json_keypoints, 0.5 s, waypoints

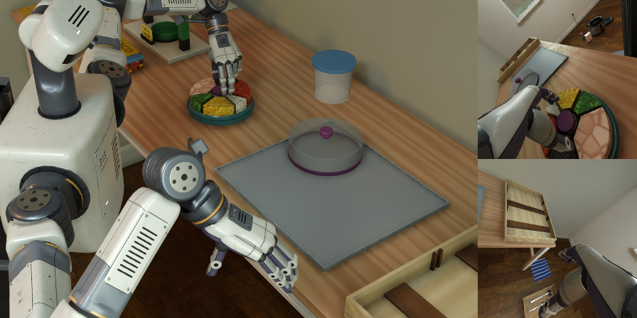R 437 -331 334, 0 0 -100, 100 0 0, 96, tips 15 -12 123, 21 106 124, 4 106 125, -13 107 122, -28 104 102. L 272 648 84, 1 -2 -100, -43 90 -3, 84, tips 15 2 125, 23 -96 126, 6 -97 125, -10 -40 66, -22 -39 59. Base. Camera 507 -1153 1156, -8 80 -59, 100 10 -1
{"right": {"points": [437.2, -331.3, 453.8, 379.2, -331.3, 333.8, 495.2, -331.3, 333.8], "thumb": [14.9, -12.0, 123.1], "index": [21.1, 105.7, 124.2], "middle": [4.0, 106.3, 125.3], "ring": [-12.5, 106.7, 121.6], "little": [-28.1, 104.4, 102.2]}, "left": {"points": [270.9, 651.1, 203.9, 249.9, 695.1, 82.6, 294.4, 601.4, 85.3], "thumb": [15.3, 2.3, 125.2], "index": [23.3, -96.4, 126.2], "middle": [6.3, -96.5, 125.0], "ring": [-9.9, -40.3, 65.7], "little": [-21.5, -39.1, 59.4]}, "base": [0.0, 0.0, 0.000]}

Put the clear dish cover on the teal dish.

{"right": {"points": [437.1, -331.1, 453.0, 379.1, -331.1, 333.0, 495.1, -331.1, 333.0]}, "left": {"points": [346.7, 598.1, 233.9, 332.3, 627.8, 113.1, 363.0, 563.0, 114.8], "thumb": [14.5, -14.2, 123.8], "index": [23.4, -81.2, 125.3], "middle": [6.3, -81.2, 125.0], "ring": [-10.0, -40.5, 64.7], "little": [-21.2, -39.1, 59.5]}, "base": [-0.3, -0.3, 0.000]}
